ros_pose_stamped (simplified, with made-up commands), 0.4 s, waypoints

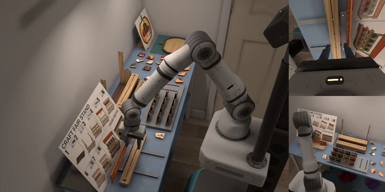R 451 295 867, 0 -2 -100, 99 13 0, 46. Camera 2 1181 2010, 31 -69 -65, -92 -40 -1
pose: {position: {x: 0.4508, y: 0.2947, z: 0.8668}, orientation: {x: 0.660, y: 0.751, z: -0.005, w: 0.008}}
gripper: {position: 0.0457}

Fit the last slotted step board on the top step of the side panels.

pose: {position: {x: 0.4413, y: 0.3120, z: 0.8289}, orientation: {x: 0.660, y: 0.752, z: -0.003, w: 0.005}}
